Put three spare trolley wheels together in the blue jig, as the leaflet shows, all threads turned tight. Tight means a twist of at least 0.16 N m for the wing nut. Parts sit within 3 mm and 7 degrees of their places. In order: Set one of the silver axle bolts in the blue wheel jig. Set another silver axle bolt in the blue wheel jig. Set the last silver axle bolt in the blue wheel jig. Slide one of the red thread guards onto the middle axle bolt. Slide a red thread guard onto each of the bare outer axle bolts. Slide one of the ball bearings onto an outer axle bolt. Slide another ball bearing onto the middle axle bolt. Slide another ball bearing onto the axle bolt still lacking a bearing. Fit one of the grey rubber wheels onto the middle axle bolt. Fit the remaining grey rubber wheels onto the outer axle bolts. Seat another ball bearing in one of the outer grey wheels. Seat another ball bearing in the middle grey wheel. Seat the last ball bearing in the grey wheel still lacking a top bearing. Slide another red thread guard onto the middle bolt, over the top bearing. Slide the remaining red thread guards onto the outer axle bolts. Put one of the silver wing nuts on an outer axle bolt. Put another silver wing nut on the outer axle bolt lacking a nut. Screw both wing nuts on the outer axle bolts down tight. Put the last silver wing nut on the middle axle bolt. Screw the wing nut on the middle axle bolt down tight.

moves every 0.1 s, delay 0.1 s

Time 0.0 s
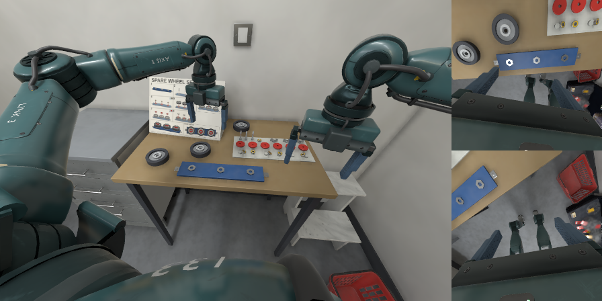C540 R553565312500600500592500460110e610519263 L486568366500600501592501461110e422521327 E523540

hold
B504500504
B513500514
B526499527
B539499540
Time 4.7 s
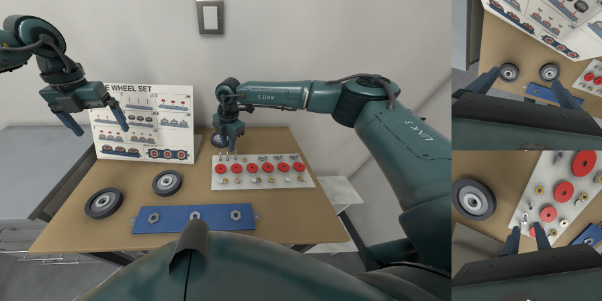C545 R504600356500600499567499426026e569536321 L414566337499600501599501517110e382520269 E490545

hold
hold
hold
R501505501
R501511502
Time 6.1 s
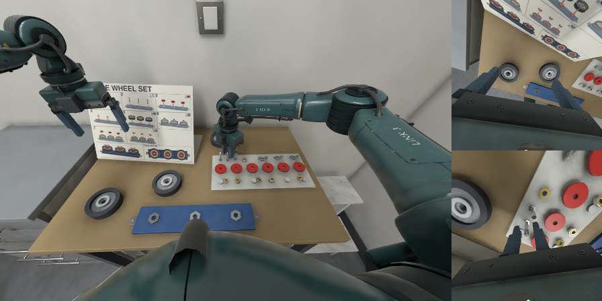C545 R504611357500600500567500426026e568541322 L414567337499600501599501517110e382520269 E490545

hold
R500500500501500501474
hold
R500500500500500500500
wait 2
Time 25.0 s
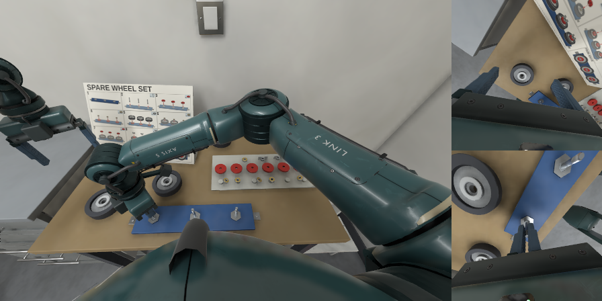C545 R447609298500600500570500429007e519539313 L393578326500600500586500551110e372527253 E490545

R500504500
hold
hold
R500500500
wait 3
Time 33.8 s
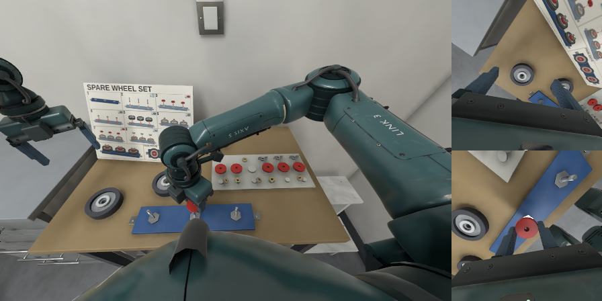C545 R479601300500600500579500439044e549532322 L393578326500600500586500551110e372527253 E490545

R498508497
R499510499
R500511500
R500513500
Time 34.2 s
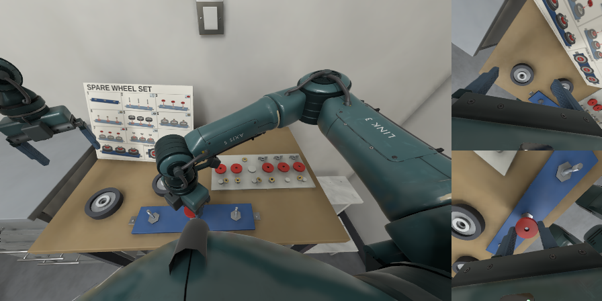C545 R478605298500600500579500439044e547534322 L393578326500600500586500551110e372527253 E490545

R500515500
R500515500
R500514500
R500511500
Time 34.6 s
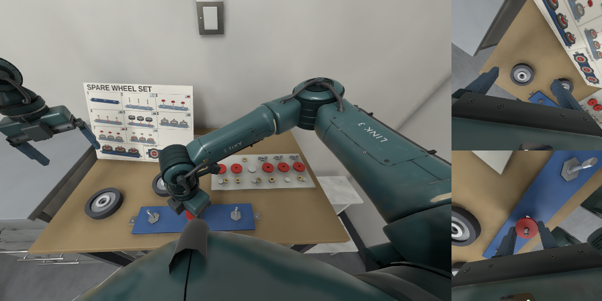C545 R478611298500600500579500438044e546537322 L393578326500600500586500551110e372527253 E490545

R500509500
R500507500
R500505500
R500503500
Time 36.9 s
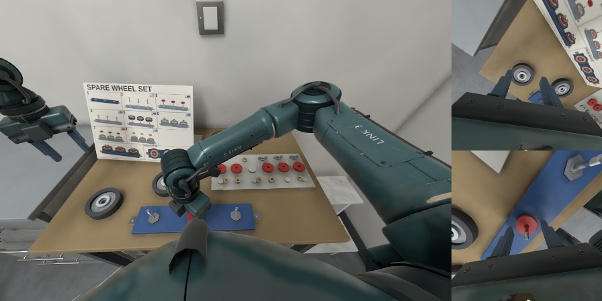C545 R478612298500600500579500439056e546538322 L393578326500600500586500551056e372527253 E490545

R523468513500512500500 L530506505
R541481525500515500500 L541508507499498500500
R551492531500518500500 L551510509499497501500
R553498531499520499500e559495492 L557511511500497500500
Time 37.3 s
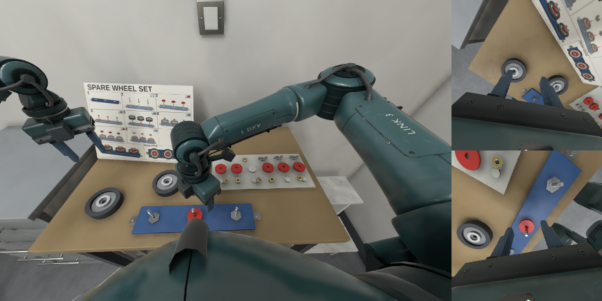C545 R487599304499600500568501426056e559531322 L405581328500600500585500552056e374527259 E490545

R552500531499521499500 L559512510500497500500
R552500531500521499500 L559511510500496500500e525496534
R553501531500521499500 L559511510500496500500e528497534
R553500531500522500500 L559511510501496499500e530501533
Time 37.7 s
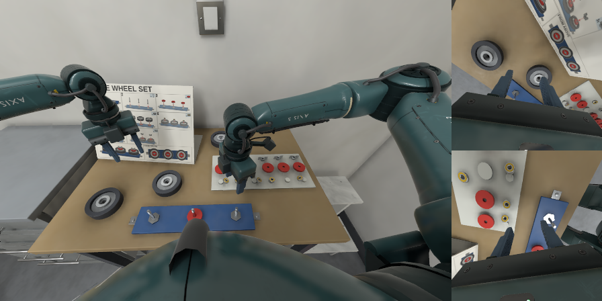C545 R511598317500600500541500409056e585530317 L431586332499600499582501557056e384526274 E490545

R553500532501522500500 L559512510500496499500e535501533
R553500532501521499500 L559512510500496500500
R552500532500519499500 L559512510500496500500
R551501530500516500500 L558511510500497499500
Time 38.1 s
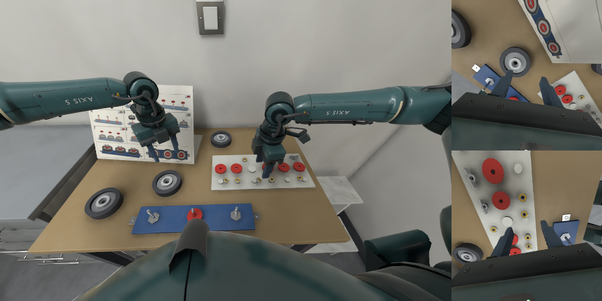C545 R534598331500600500509500400056e604531306 L457591336499600500579501562056e399526289 E490545

R546503527500513500500 L558511510500497499500
R538505523500510499500e513502487 L557512509500497500500
R526508516500506499500e507501493 L551514508501498500500
R514509509e504501496 L541514507501498499500
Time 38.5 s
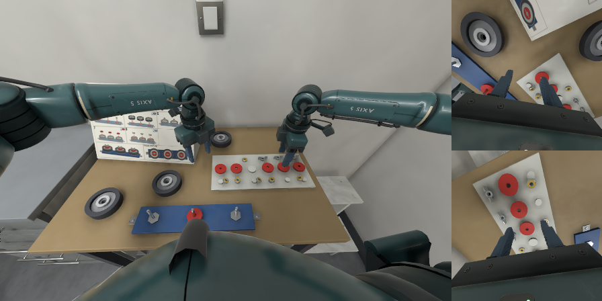C545 R555599343500600499489499401056e613533297 L482596340499600499575501566056e420530299 E490545

R505506504 L526514505
R501502501 L514513503
L506507502500500500500
hold
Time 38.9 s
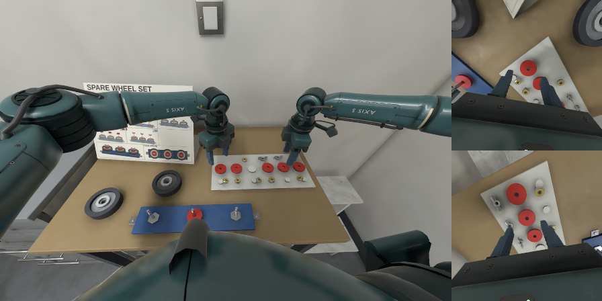C545 R559602345500600500487500401056e614534296 L495602343500600500574500567056e433534302 E490545

hold
hold
hold
R500505500 L500505500
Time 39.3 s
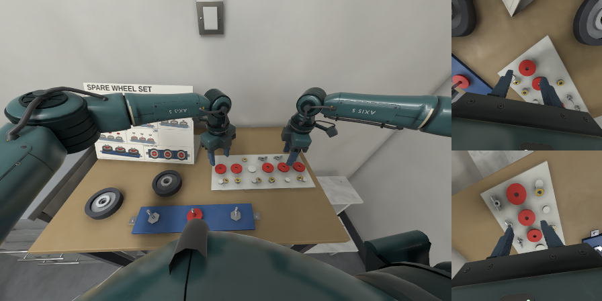C545 R559602345500600500487500401056e614534296 L496603343500600500574500567056e433535303 E490545

R500511500 L500510500
R501517500500501500500 L501516500
R501520500 L501520499
R500521500 L500522499
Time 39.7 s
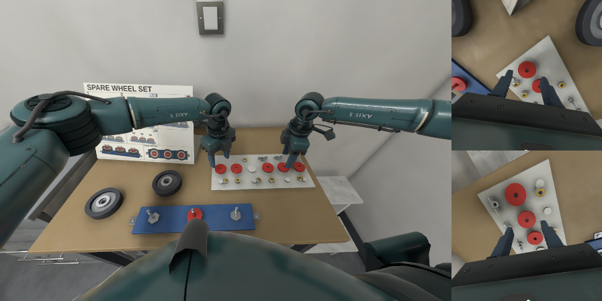C545 R559606345500600500486500401056e614535297 L496607343500600500574500567056e434537303 E490545

R500520500 L500520500
R500516500 L500517500
R500511500 L500511500
R500506500 L500505500
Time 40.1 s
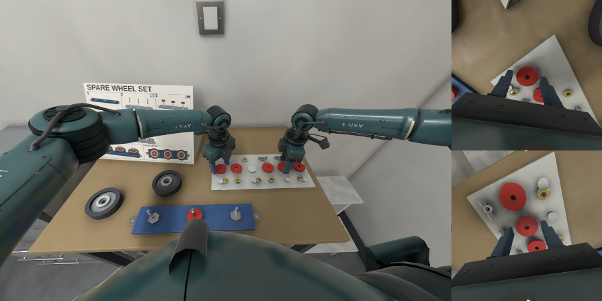C545 R559615345500600500486500401056e613538298 L496615343500600500574500567056e435542303 E490545

hold
L500500500
hold
R500499500500500500460 L500500500500500500460
R500499500500500500460 L500500500500500500460
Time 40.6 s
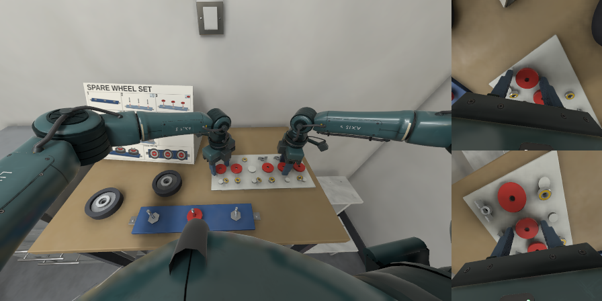C545 R559616345500600500486500401056e613539298 L496617343500600500574500567056e435542303 E490545

R500500500500500500460 L500500500500500500460
R500500500500500500460 L500500500500500500460
R500500500500500500490 L500500500500500500490
R500500500500500500490 L500500500500500500490
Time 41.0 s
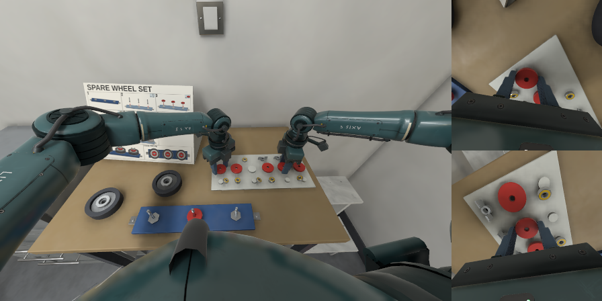C545 R559616345500600500486500401044e613539298 L496617343500600500574500567044e435542303 E490545

R500499500500500500490 L500498500500500500490
R500492500 L500491500
R500482500 L500481500
R499469498 L498467498
R496461494 L493458495
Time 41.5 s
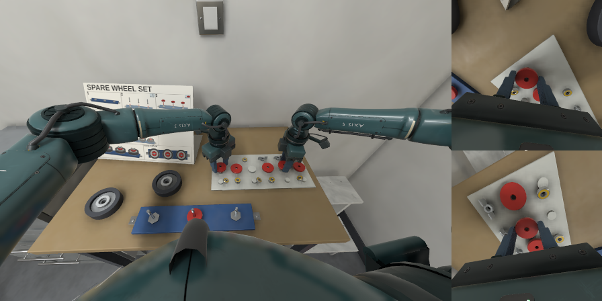C545 R559612345500600500486500401044e613538298 L496613343500600500574500567044e434540303 E490545

R484463482e502485497 L478462483500500500500
R471471468e497486502 L463473471
R462483459e491491508 L453485464500500500500
R459495456e487495513 L450495461e446488476
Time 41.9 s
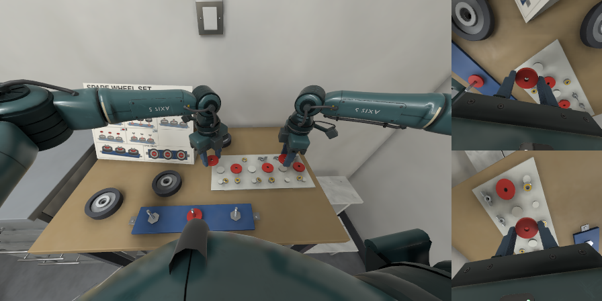C545 R552597337500600500486500401044e614532296 L487597336500600500574500567044e421530300 E490545

R459500455e482496517 L450501460
R459500455 L450501460
R459500455 L449501460500500501500
R459501456 L450501461
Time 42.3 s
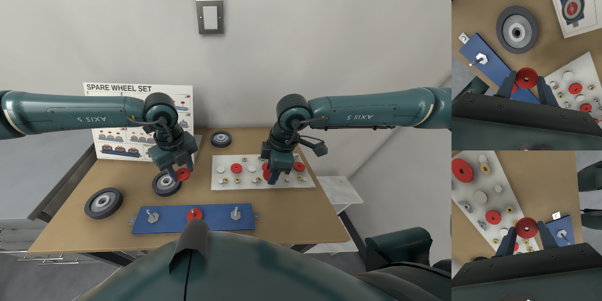C545 R534595318500600501486501401044e606529304 L465596318500600500574500567044e397526287 E490545

R464504460 L455505465
R471507467 L462509471
R482511480e475502513 L475512480e481504474
R491512490 L488513490
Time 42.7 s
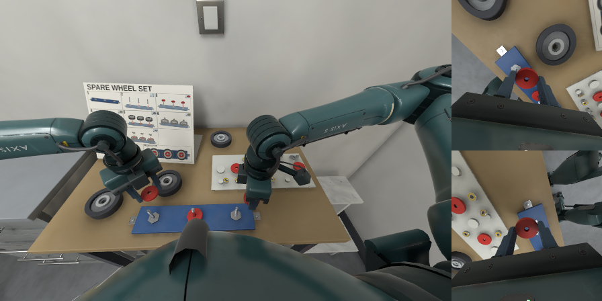C545 R518597301500600501486501401044e590529314 L446597303500600501574499567044e380528269 E490545

R497508496 L496508497
R499503499 L499503499
hold
hold
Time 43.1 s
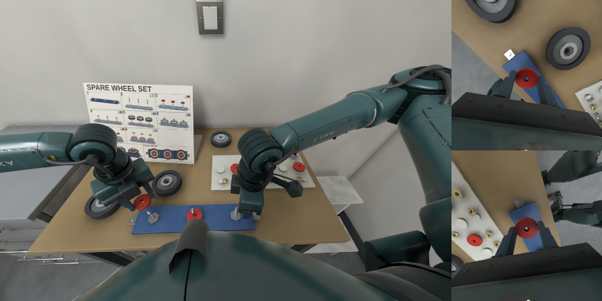C545 R515601298500600500486500401044e586530316 L443601301500600500574500567044e378530266 E490545

hold
R494500502 L504500495
R487501502 L508501490
R485502501 L509503490
R487504501 L508504491
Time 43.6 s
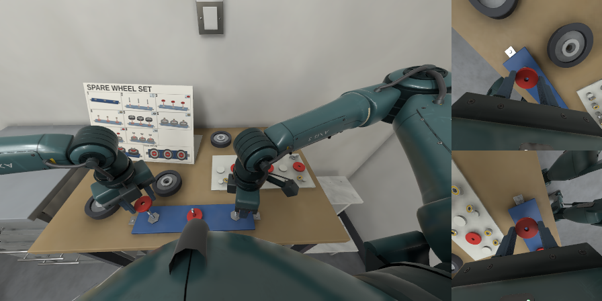C545 R513601299500600500486500401044e583531317 L444601298500600500574500567044e378530266 E490545

R492506501 L505507494
R497508501 L502509498
R500510500 L500510500
R500511500 L500511500
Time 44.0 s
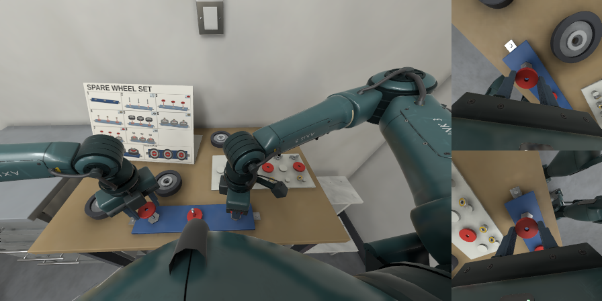C545 R509603299500600500486500401044e579532319 L447604296500600500574500567044e379531268 E490545

R500513500 L500513500
R500515500 L500515500
R500516500 L500515500
R500514500 L500514500
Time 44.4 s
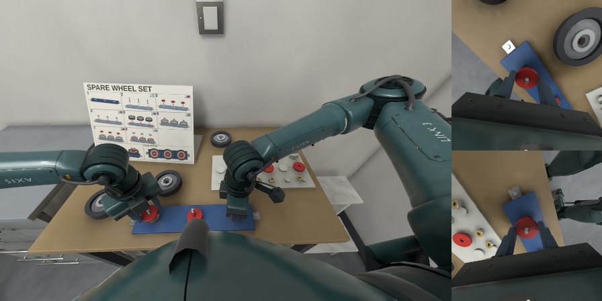C545 R509609299500600500486500401044e578536319 L447610296500600500574500567044e379534269 E490545

R500511500 L500511500
R500509500 L500509500
R500507500 L500507500
R500505500 L500505500
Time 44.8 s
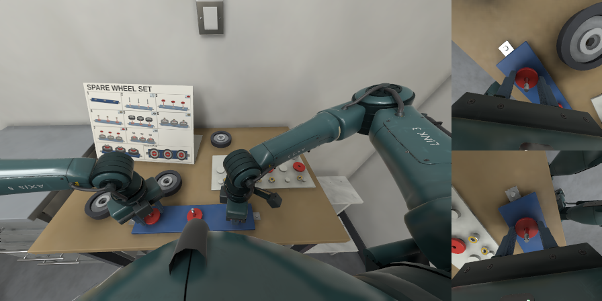C545 R509615299500600500486500401044e578539320 L447615296500600500574500567044e380537270 E490545

L500503500
R500501500
hold
hold
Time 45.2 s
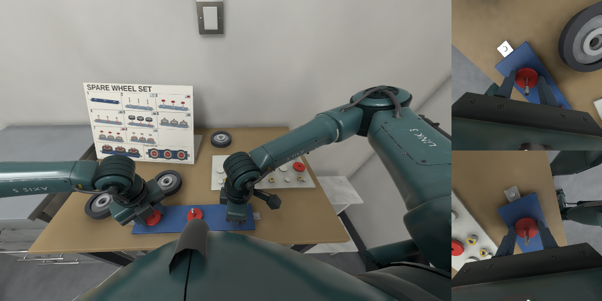C545 R509616299500600501486501401044e578540320 L447616296500600500574500567044e380538270 E490545

R500501500500500500511 L500500500500500500511
hold
hold
hold
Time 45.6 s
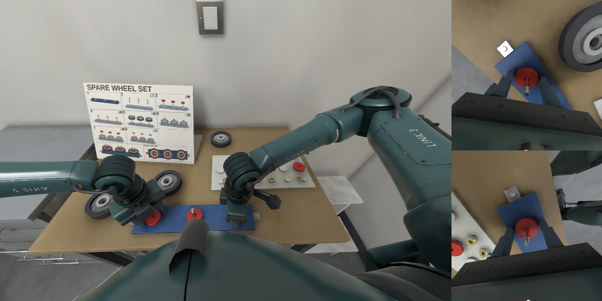C545 R509616299500600500486500401055e578540320 L447616296500600500574500567055e380538270 E490545

R500497500 L500495500
R500493500e501492501 L500487500
R500487500500499500500 L500475500
R500481500500497500500 L499463500e498479494
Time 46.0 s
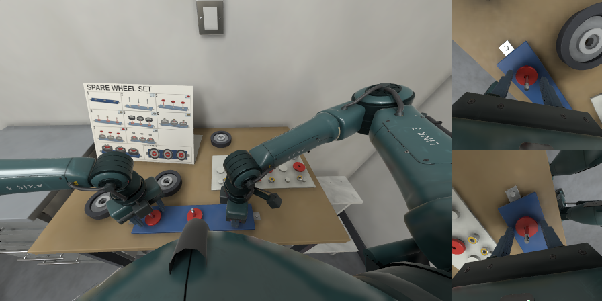C545 R509614299500600500486500401055e578539320 L447612296500600500574500567055e379536270 E490545

R500474501500493500500 L488463507
R501469503500486500500 L468473519
R501472512500479500500 L453486528
R503481527500474500500 L449494531
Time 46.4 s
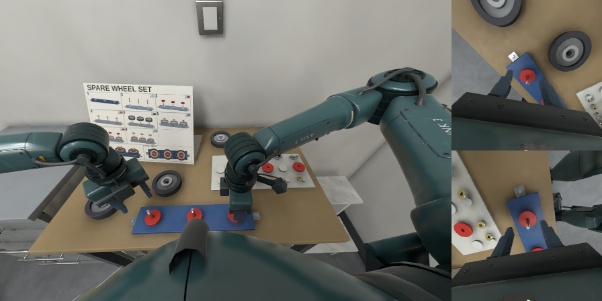C545 R509602300500600500503500400055e579532319 L437599302500600500574500567055e376530263 E490545

R505490539500471500500 L448498532
R505496543500470500500 L448499532
R504501541500471500500 L447500532
R504504537500475500500 L448500532e501500502
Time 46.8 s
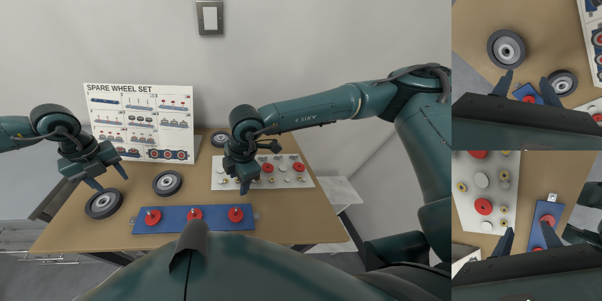C545 R511598317500600500544500410055e585530317 L415598316500600500574500567055e372531255 E490545

R504507531501480500500 L452500530500500500500e503499507
R503510524501486500500 L458499526e503499507
R501512516501492500500 L467500521
R500511507 L477500514
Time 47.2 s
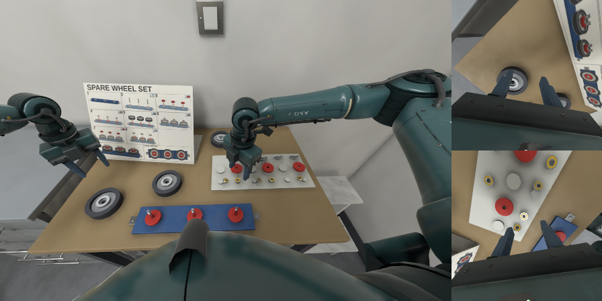C545 R513602329500600500566500425055e585532317 L394597328501600500574500567055e372531256 E490545

R500507502 L487500508
R500502500500500500500
R500500500 L500500501
hold
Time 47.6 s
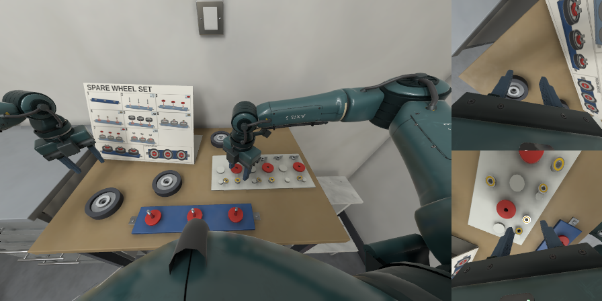C545 R513604330500600500567500426055e585534317 L390597331500600500574500567055e373531258 E490545

hold
R500500500
hold
R500502500500500500477
R500506500
R500511500
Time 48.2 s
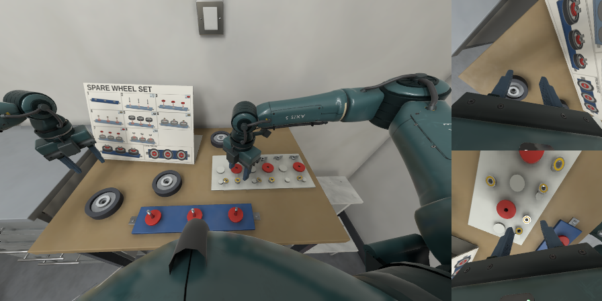C545 R513605330500600500567500426055e585534317 L390597332500600500574500567055e373531258 E490545

R500516501
R500519501
R500518500e498506501
R500515499e498504501
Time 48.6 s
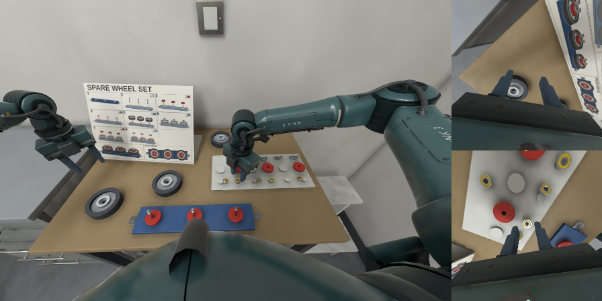C545 R513611330500600500567500426032e584537317 L390597332500600500574500567055e373531258 E490545

R500511500
R500507500
hold
hold
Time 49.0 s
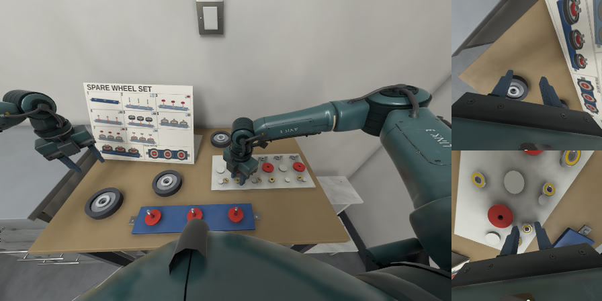C545 R513616330500600500567500426032e583539318 L390597331500600500574500567055e373531258 E490545

hold
R500500500500500500468
hold
hold
hold
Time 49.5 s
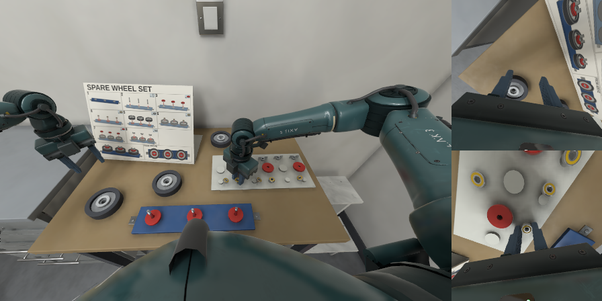C545 R513616330500600500567500426021e583539318 L390597331500600500574500567055e373531258 E490545

hold
hold
R500495500
R500485500
R500472498
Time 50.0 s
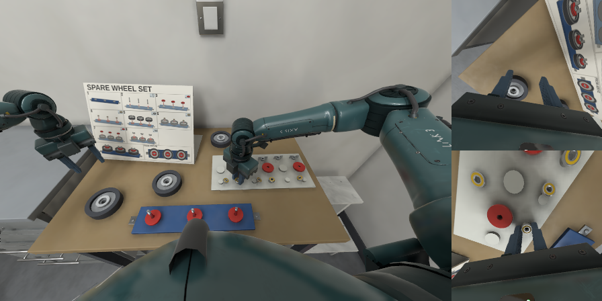C545 R513615330500600500567500426021e583539318 L390597331500600500574500567055e373531258 E490545

R500459494
R500459479
R499470457
R498485445e500488499
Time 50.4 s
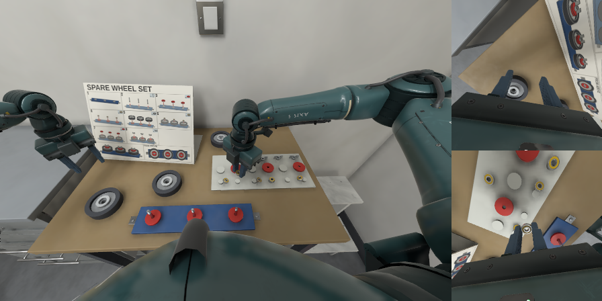C545 R512600326500600500567500426021e586531316 L390597331500600500574500567055e373531258 E490545

R498498445e494494502
R499507458e492500503
R499513474
R499512488
